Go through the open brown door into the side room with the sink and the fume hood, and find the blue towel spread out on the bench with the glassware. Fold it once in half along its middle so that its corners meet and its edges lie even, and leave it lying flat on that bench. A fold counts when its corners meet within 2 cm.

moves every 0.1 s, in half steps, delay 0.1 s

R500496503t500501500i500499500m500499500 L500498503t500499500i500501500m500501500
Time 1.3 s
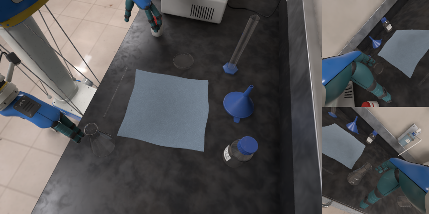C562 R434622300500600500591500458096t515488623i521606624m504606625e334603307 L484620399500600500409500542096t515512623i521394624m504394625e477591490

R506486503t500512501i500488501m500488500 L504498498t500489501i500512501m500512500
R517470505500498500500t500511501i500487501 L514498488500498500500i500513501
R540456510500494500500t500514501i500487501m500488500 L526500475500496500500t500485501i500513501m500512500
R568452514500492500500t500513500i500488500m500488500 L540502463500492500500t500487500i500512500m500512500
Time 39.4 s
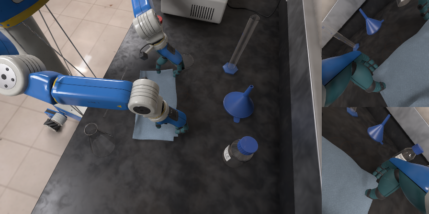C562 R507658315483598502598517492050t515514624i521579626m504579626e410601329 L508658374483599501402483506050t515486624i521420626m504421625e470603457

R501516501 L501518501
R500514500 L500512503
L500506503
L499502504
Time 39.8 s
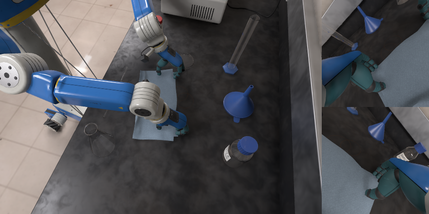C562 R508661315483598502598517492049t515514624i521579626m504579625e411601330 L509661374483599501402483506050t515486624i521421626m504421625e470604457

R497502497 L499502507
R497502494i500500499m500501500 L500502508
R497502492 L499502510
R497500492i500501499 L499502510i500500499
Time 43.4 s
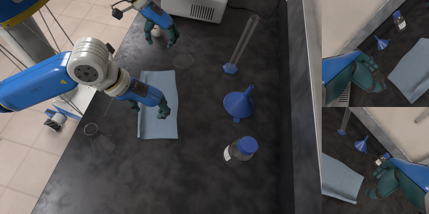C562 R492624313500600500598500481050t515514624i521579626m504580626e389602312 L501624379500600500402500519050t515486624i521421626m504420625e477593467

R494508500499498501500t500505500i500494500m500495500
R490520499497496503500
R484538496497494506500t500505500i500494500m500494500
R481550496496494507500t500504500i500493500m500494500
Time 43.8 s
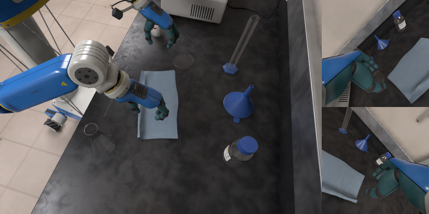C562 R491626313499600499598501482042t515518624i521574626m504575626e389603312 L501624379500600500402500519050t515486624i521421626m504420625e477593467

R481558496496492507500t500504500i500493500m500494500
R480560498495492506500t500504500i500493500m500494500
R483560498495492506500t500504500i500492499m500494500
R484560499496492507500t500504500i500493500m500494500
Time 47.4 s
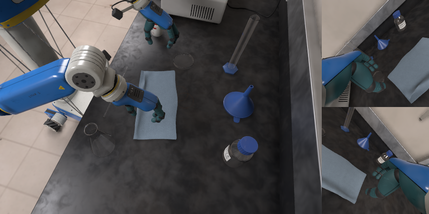C562 R489627313499600499598501482045t515517625i522577626m504577626e386604312 L501624379500600500402500519050t515486624i521421626m504420625e477593467

R512478505
hold
hold
hold
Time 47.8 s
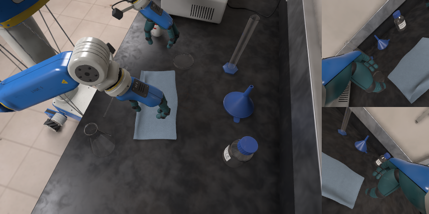C562 R492624313500600500598500481045t515517625i522577626m504577626e390602313 L501624379500600500402500519050t515486624i521421626m504420625e477593467

hold
hold
R499498504
hold
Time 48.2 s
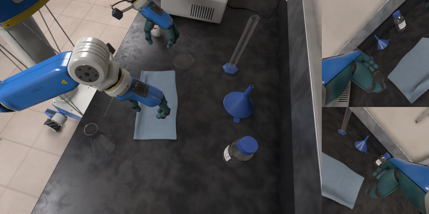C562 R492624313500600500598500481045t515517625i522577626m504577626e390602313 L501624379500600500402500519050t515486624i521421626m504420625e477593467

hold
hold
hold
hold
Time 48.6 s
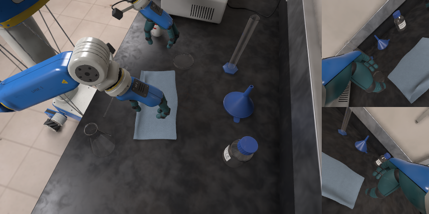C562 R492624313500600500598500481045t515517625i522577626m504577626e390602313 L501624379500600500402500519050t515486624i521421626m504420625e477593467

done
